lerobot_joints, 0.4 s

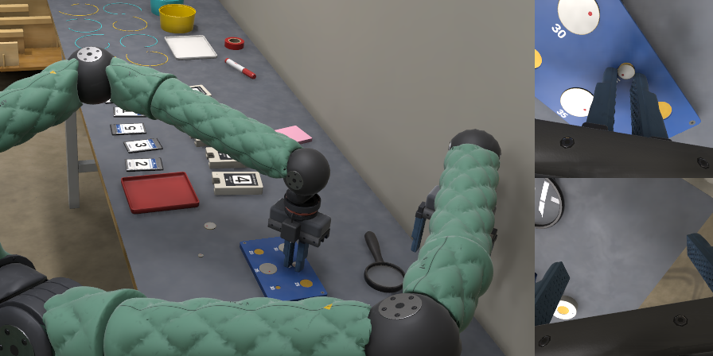R joints -10 112 13 100 111 -89 14, 645 -660 147, 0 0 -100, 0 -100 0, 110. L joints 104 -8 -95 85 104 -84 93, 608 -380 24, 0 0 -100, 0 -100 0, 14. Torso joints 461. Camera -557 -920 984, 76 40 -52, 51 -85 9
{"right_j1.pos": -10.0, "right_j2.pos": 111.9, "right_j3.pos": 13.4, "right_j4.pos": 99.8, "right_j5.pos": 111.3, "right_j6.pos": -88.5, "right_j7.pos": 14.1, "right_grip.pos": 100, "left_j1.pos": 103.5, "left_j2.pos": -8.4, "left_j3.pos": -95.0, "left_j4.pos": 85.4, "left_j5.pos": 103.7, "left_j6.pos": -83.7, "left_j7.pos": 92.7, "left_grip.pos": 13, "t1.pos": 460.8}

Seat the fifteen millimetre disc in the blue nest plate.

{"right_j1.pos": -10.0, "right_j2.pos": 111.9, "right_j3.pos": 13.4, "right_j4.pos": 99.8, "right_j5.pos": 111.3, "right_j6.pos": -88.6, "right_j7.pos": 14.1, "right_grip.pos": 100, "left_j1.pos": 103.5, "left_j2.pos": -8.4, "left_j3.pos": -95.1, "left_j4.pos": 85.5, "left_j5.pos": 103.7, "left_j6.pos": -83.7, "left_j7.pos": 92.7, "left_grip.pos": 27, "t1.pos": 460.7}
